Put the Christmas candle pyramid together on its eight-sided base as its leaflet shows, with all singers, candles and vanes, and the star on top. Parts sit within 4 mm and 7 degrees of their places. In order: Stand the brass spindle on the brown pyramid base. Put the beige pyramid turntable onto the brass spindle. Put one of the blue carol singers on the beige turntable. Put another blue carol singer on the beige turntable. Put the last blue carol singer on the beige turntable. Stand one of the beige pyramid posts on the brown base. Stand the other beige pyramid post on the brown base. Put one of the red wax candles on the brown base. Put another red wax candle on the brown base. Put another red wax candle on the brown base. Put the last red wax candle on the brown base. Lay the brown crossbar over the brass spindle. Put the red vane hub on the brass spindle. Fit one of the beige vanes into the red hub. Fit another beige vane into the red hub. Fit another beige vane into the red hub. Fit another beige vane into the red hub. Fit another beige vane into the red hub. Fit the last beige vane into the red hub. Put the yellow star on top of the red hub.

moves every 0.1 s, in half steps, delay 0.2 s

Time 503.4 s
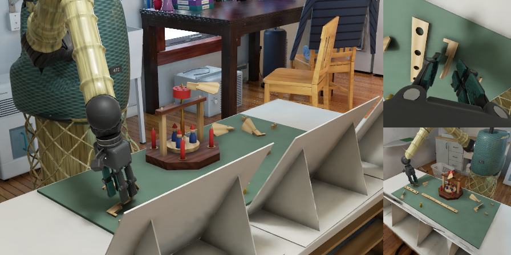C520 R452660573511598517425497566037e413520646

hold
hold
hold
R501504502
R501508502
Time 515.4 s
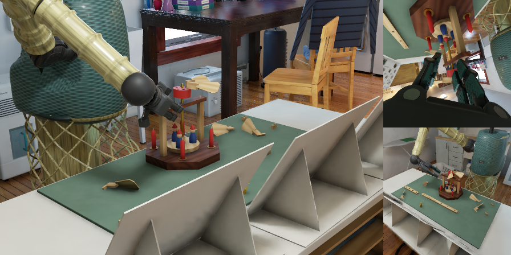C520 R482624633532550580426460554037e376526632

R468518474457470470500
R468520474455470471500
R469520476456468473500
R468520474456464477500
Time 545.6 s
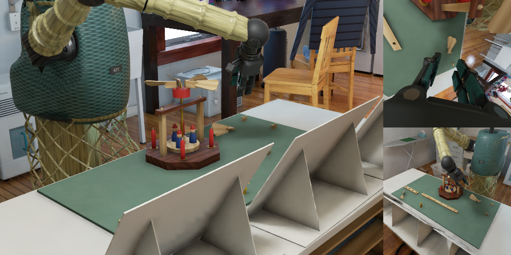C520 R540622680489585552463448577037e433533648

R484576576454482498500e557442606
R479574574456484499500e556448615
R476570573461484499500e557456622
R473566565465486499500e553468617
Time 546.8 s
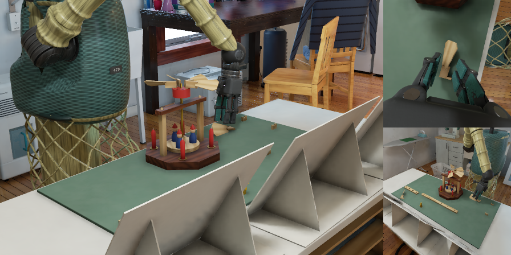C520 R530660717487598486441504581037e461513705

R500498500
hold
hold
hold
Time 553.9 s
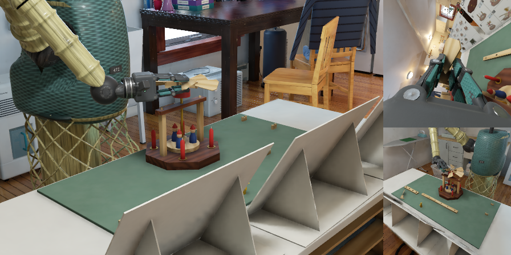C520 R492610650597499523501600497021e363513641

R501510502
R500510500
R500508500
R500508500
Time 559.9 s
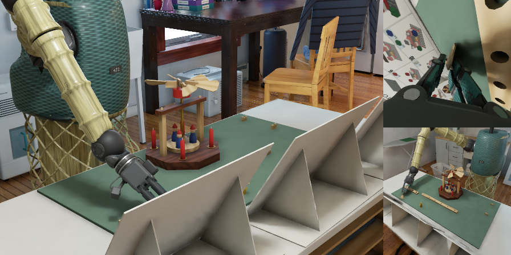C520 R484664552569558457509553585018e386536627

hold
hold
hold
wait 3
R502498504
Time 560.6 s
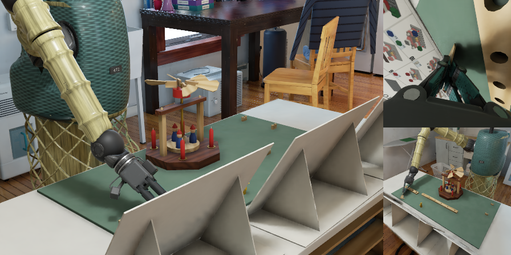C520 R484664552569558457509553585001e386536627

hold
hold
hold
R498482510497496499500
R495464524495490498500e468478507
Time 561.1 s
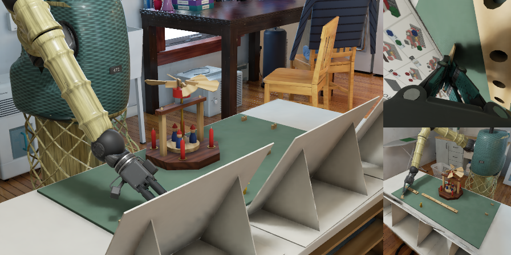C520 R484664553569558457509553585001e386536628

R486448551488478496500e448468511
R480444577478468494500e429466512
R475444591473462492500e416470511
R476444594469458489500e413480510
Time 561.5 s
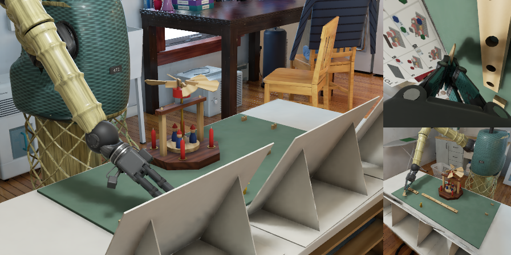C520 R482656560574554461501558581001e381532629

R477444596464454487500e415486509
R477446596461454484500e421492507
R477448596460456482500
R480450593459458478500
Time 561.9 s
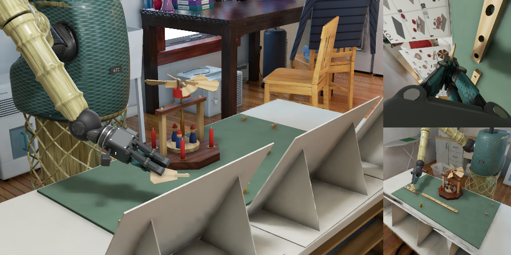C520 R477644580588539474484577562001e365525632

R481450590456460477500
R482450592455464475500
R482452594454466473500
R483450596455468469500
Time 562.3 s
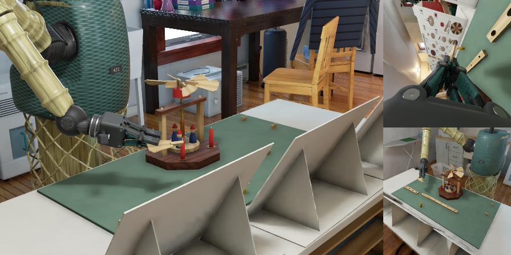C520 R472633600598520492483594529001e351525634

R483450596454470467500e450526495
R484450597453474465500
R486450603455478464500
R491452603460480467500
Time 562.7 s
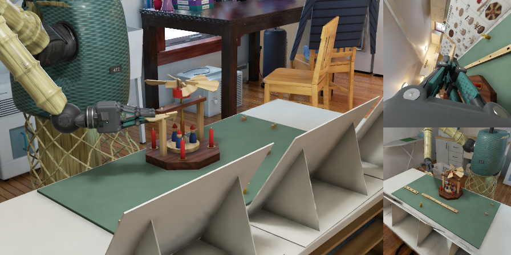C520 R469624617600501508499600498001e340527634

R497456598465484469500e475528493
R504462587471488473500e485528489
R510472572481492480500e497522488
R517482558488494488500e511514489
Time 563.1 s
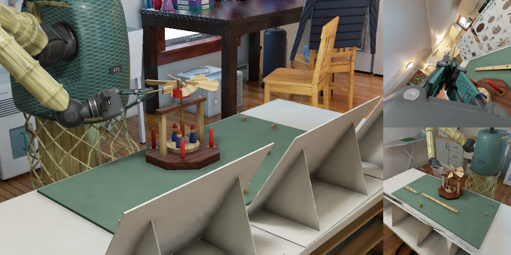C520 R467613641595481524526591469001e333532633

R522492538
R520498522
R513500510
hold
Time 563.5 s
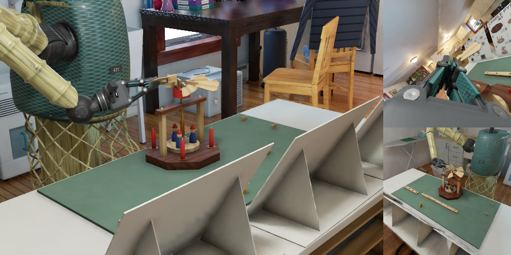C520 R471609651592475529535586463001e334535631

hold
hold
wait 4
R500504500
R500508500497502499500
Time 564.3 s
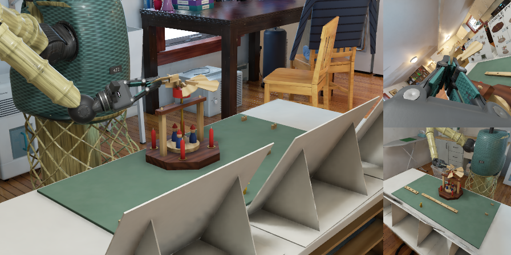C520 R472610652592475529534586463001e336535630

R500510500
R501510502
R501506502
R501504502
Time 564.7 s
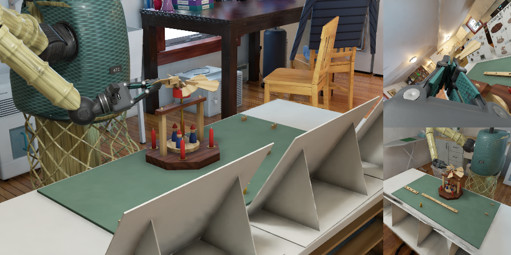C520 R472611652593475528535586462001e336537630

R501506502
R500510500
R500512500
R501510502
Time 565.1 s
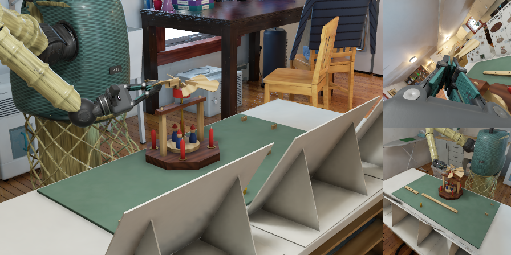C520 R472613652593475529535586462001e337537629

R501508502
R501508502
R500508500
R500506500
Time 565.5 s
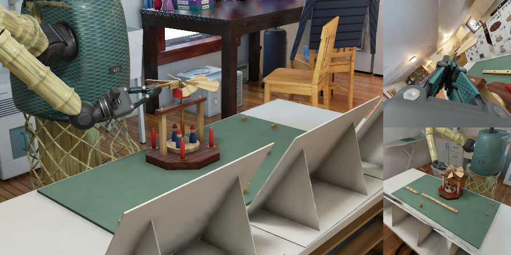C520 R472615652593475529535586462001e338539628

hold
R501500502
hold
hold
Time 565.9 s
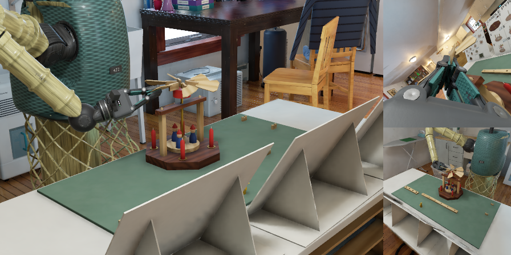C520 R472616652593475528535586462001e339540628

hold
R501500502500500500528
hold
hold
hold
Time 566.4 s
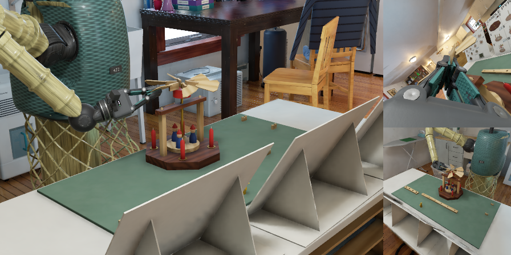C520 R472616652593475528535586462001e339540627

hold
hold
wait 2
R482504494
R464508487
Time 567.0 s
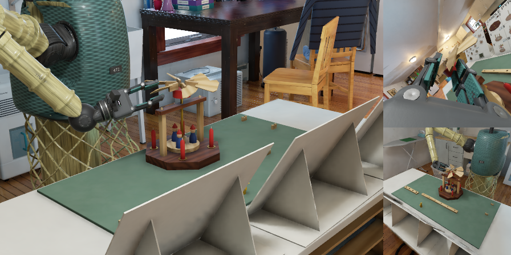C520 R472616652593475528535586462034e339540627

R459508474497502503500
R465510458493506509500e467480520
R488522434485510517500e491468519
R511534411478516524500e522458517
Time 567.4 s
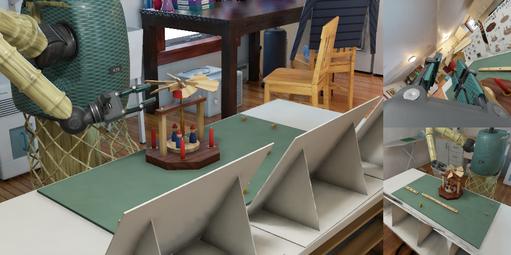C520 R465618648593478528532586460034e334539629

R538544402472518531500e551450514
R553546409470520536490e572448511
R566548419467520540500e592446512
R576548427464518543500e611444517
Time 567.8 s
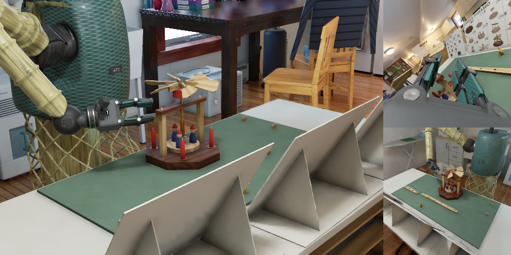C520 R468626629598500519511582443034e337531633

R584548437465518547500
R589546444463516548500e641444533
R594544450464514549500e626466528
R598540455467512551500e612484521
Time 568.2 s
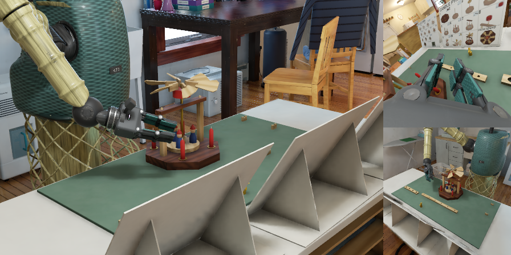C520 R484637613594534503480563425024e360520636

R597538458469508550500e621490526
R601534462470506549500e644488540
R602530469473504546500
R595524474478502541500
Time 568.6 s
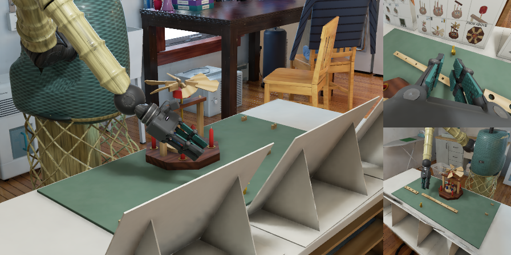C520 R505645603577563487458533415024e385516640

R577520477483502533500
R563516478488502524500
R559512480490502517500
R558508478493500514500
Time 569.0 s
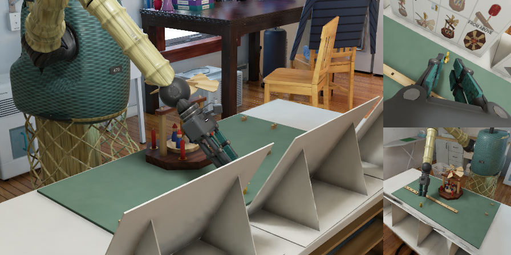C520 R523650597557579476452508413024e410519646

R548506485
R531506485
R517502493
hold
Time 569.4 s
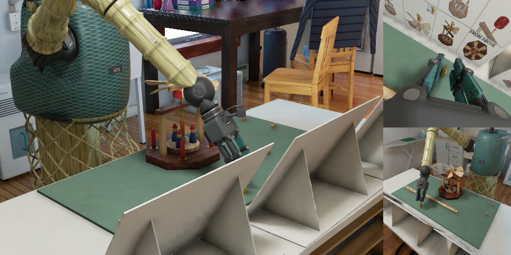C520 R534652592550582473451501413024e418527644

hold
hold
hold
hold
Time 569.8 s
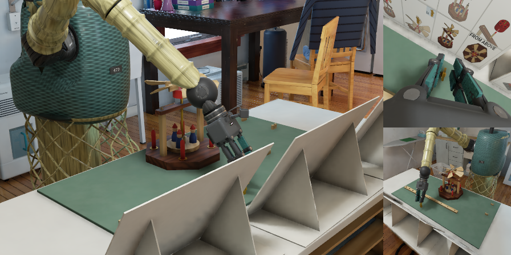C520 R535652592550582473451501413024e420528643

hold
R500504500
R499512498
R497522499
R498528501498500501500
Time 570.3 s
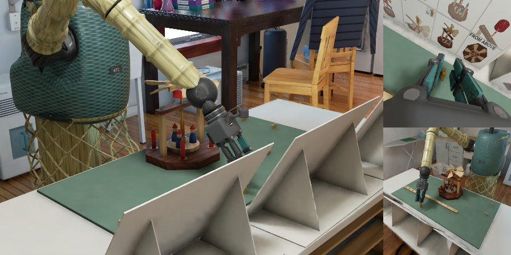C520 R535653592550582473451501413024e420528644

R499528503
R501524502
R500516500
R500510500
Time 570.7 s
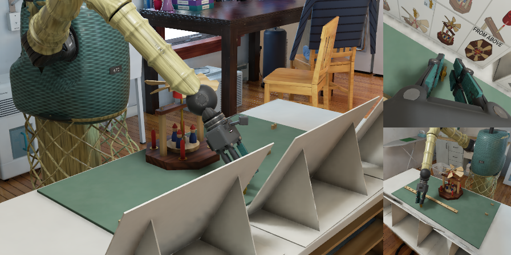C520 R535658592550582472451500413024e423530645

hold
hold
R500498500500500500476
hold
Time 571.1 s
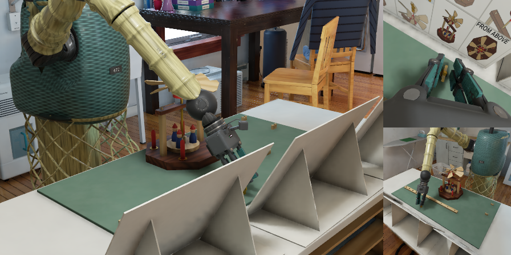C520 R535661592550582472451500413024e425531645

R500500500
hold
hold
hold
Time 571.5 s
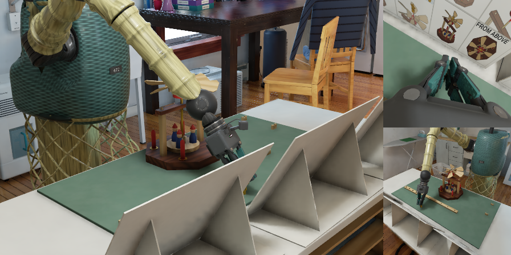C520 R535661592550582472451500413005e425531645

R500478504501496502500
R500456511502490504500
R499432529500480506500
R496422547501468508500
R494416565504456509500e395520444
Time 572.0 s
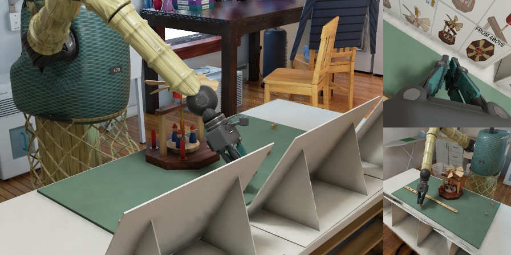C520 R535657593550583474454500411005e420530642

R489416574504450509500e397532445
R484420576503446507500
R481426579504444505500
R477426581505442502500
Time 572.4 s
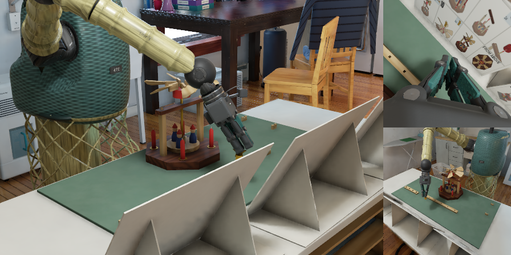C520 R533639605550586489481498402005e401532633

R471428581504442500500
R466432581506442498500
R465432582507444495500e451536475
R458434582506446493500e452534479
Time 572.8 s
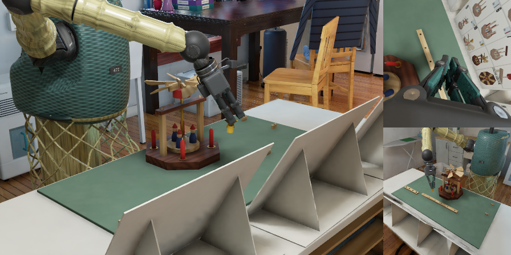C520 R529625620548587508517500402005e386537627

R454438577506450493500e455526484
R448440578506458493500
R445442577506468493500
R441446576505482496500
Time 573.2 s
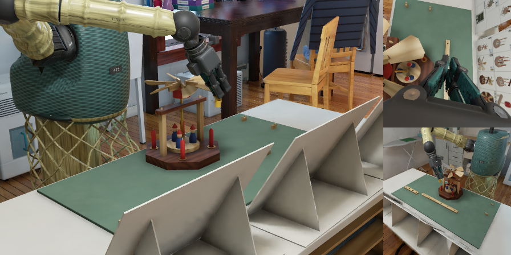C520 R519609638544584531558501418005e375543623

R435452572
R434460566e440490507
R436472559501498502500
R443492545
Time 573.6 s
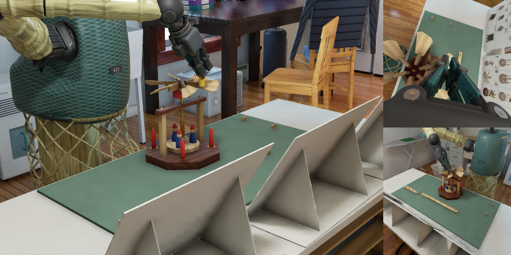C520 R507597654542582540569500427005e363541624

R455508534
R472518520
R487520510
R497514503
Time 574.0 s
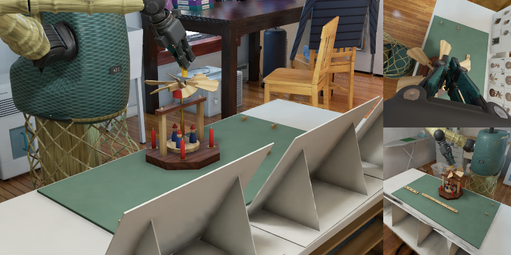C520 R495594664542582540569500428005e352541625

hold
hold
hold
hold
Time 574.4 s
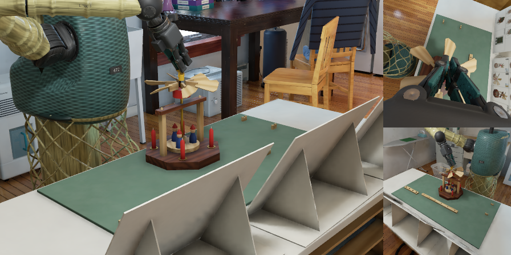C520 R493597665541582540569501428005e351542624

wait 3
R500502500
R500506500
R500510500
R500508500
R500506500
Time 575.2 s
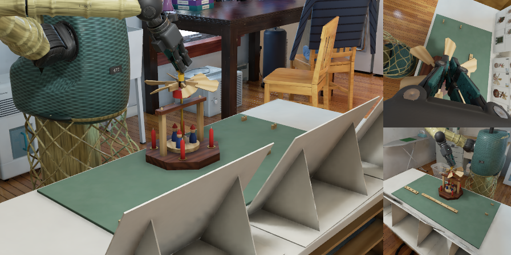C520 R493598665541582540569501428005e351542624

R501504502
R501508502
R501510502
R500510500
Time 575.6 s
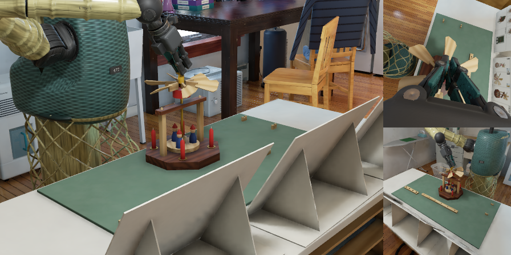C520 R493599665541582540569501428005e351542624

R499510498
R499510498
R500512500
R500510500
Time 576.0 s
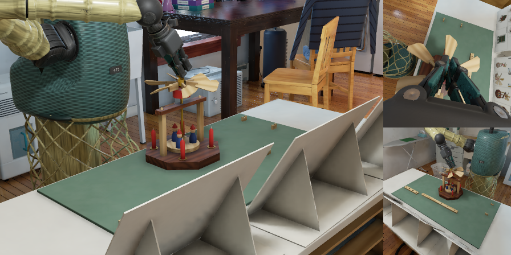C520 R493602665541582540569501428005e351543624

R500506500
hold
R501502502
hold
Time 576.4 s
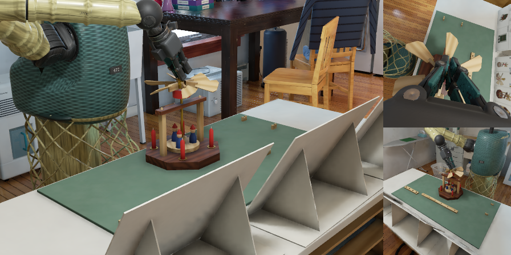C520 R493604664541582540569501428005e351544623

hold
R501502502502496499500
R501500502502492499500
hold
hold
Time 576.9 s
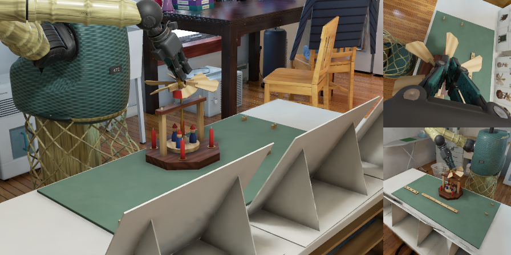C520 R493604665541582541570501429005e351544623

R501502502
hold
hold
R500502500500500500510
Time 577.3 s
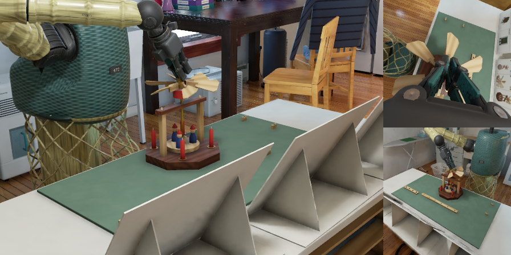C520 R493604664540581542572501430005e352545623

hold
hold
hold
hold
R501498502
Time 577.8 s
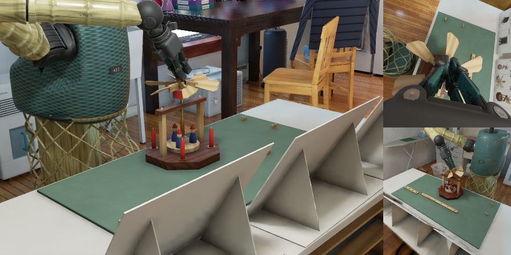C520 R493604664540581542572501430006e352545623

hold
hold
hold
hold
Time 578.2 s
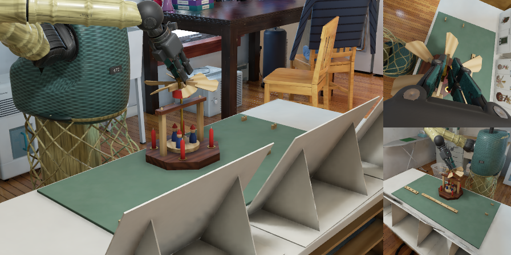C520 R493604664540581542572501430016e352545623

R492486492e491506499
R484468483500500500540e478506500
R472452464500500500540e467504503
R466444449500500500540e458506504
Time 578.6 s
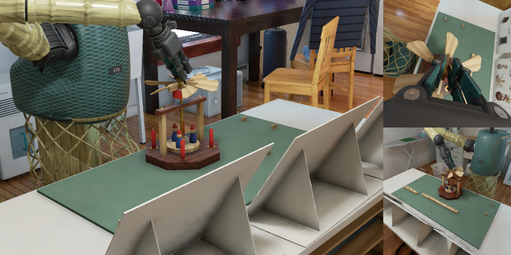C520 R492602663540581542572501430016e351545623

R465442441500500500540e457508505
R467444440498500501522e466506506
R472452449
R478464457
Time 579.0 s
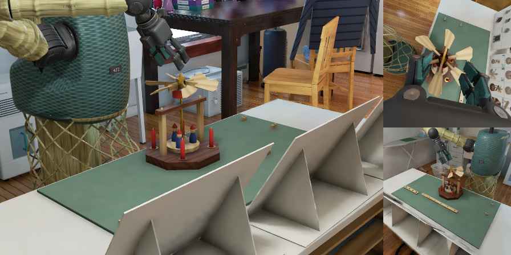C520 R485590652540581542572501430079e343547624

R486482471
R492494480
R496500491
hold
